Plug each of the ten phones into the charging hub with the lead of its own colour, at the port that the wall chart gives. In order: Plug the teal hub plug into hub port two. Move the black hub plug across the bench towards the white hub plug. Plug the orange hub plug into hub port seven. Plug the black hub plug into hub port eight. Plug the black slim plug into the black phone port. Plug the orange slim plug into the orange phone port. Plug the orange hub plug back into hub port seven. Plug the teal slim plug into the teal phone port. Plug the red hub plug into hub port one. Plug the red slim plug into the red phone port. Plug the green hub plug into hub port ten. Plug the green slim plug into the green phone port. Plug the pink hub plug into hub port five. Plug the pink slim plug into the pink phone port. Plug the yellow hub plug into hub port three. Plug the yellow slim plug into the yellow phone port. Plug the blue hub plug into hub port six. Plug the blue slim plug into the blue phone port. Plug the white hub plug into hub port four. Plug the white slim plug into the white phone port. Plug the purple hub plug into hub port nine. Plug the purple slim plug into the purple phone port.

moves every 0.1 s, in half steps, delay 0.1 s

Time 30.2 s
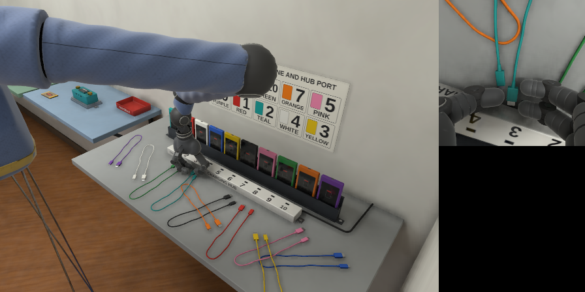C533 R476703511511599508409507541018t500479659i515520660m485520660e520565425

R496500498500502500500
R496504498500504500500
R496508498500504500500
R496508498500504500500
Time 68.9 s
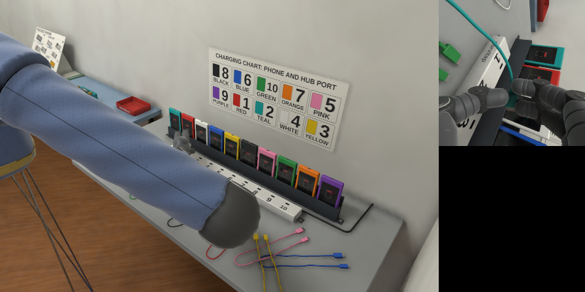C533 R467684530497536593499407536005t500484658i515508661m485515660e506607356

R491500509541548559500
R491502511542548564500
R494500511542546569500e406610512
R493500508539544574500e409600516
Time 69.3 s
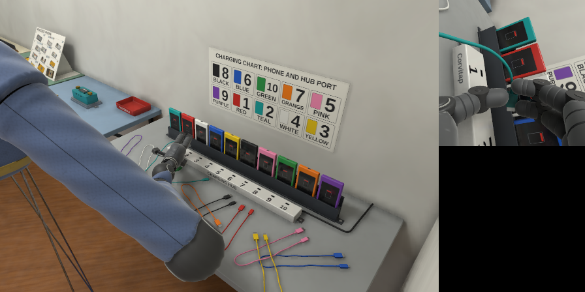C533 R467683533519513597547412503005t500484658i515508661m485515660e491629355

R495498509535542577500e412590518
R496500507530542578500e412582518
R499498506525542578500e413574521
R502500505526544574500
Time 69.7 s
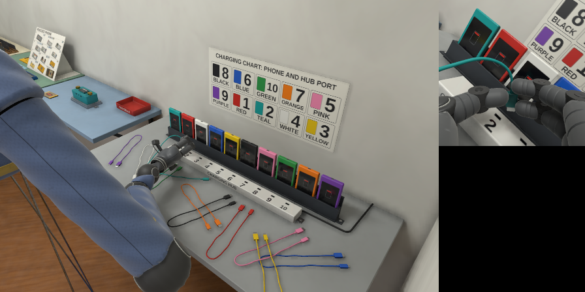C533 R468683534541508591581452467005t500484658i515508661m485515660e474647358

R503502506526544565500e408570538
R507506508525540550500
R509508509520532534500
R510512510511520517500
